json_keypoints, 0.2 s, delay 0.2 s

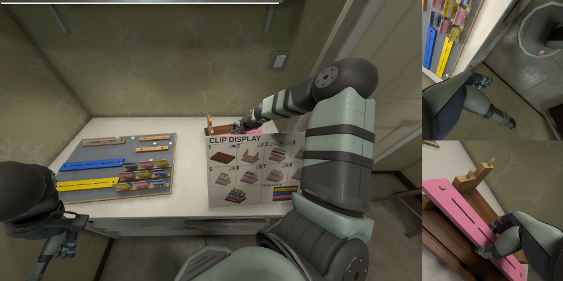R 541 -386 84, 1 0 -100, 97 -22 1, 40, tips 15 11 105, 19 63 106, 3 63 107, -10 76 102. L 265 248 226, -71 44 -55, -62 0 79, 81, tips 13 10 103, 18 -89 104, 3 -90 105, -11 -90 102. Base. Head -26 47. Camera 125 -36 607, 61 -30 -73, -43 -90 0
{"right": {"points": [540.3, -386.5, 203.7, 512.3, -379.5, 83.4, 570.5, -392.9, 83.9], "thumb": [14.8, 10.7, 105.0], "index": [19.1, 63.2, 106.4], "middle": [2.9, 63.0, 106.7], "ring": [-10.5, 76.4, 102.5]}, "left": {"points": [349.7, 195.1, 292.4, 234.0, 248.2, 265.7, 296.1, 248.6, 186.6], "thumb": [12.6, 10.3, 103.3], "index": [17.7, -89.0, 104.3], "middle": [3.4, -89.5, 105.3], "ring": [-10.6, -90.1, 102.1]}, "base": [0.0, 0.0, 0.000], "head": [-0.449, 0.821]}

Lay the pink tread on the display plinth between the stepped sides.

{"right": {"points": [540.9, -386.3, 197.2, 512.0, -379.1, 76.9, 572.1, -392.9, 77.5], "thumb": [14.8, 9.6, 105.0], "index": [19.1, 64.2, 106.3], "middle": [2.9, 64.0, 106.7], "ring": [-10.4, 76.5, 102.5]}, "left": {"points": [349.7, 195.3, 292.4, 234.0, 248.4, 265.6, 296.1, 248.7, 186.5]}}
